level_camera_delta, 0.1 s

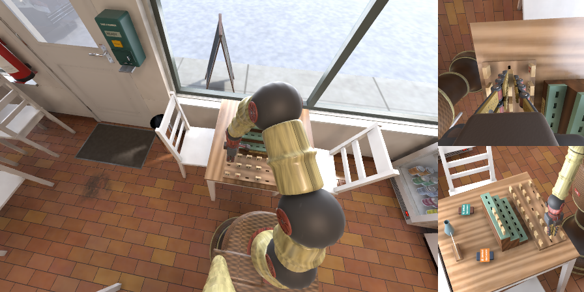R 75 908 442, 0 100 -1, 17 1 99, 11. Base. Camera 1756, 0 86 51, 100 0 0

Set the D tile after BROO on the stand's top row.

R532470523499500500489 B500500500
